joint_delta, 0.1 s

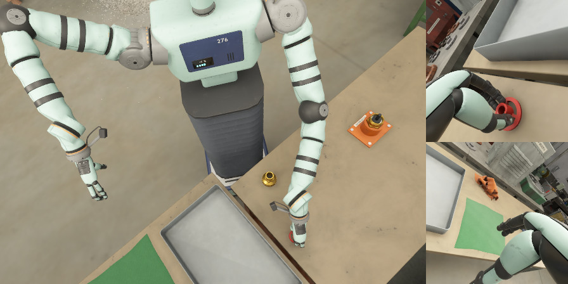R joints -1 133 -21 125 91 -20 51, 378 -415 340, 0 0 -100, 100 0 0, 81, tips 13 -10 103, 18 89 104, 3 90 105. L joints 46 18 -46 46 35 -49 55, 604 156 22, 0 0 -100, -100 0 0, 17, tips 13 -23 105, 18 -53 106, 3 -52 106. Torso joints 370. Base. Camera 692 11 1112, -43 -8 -90, 15 98 -16

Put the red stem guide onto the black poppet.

L499503503510500490506484t501491497i500506498m500501498 B500500500
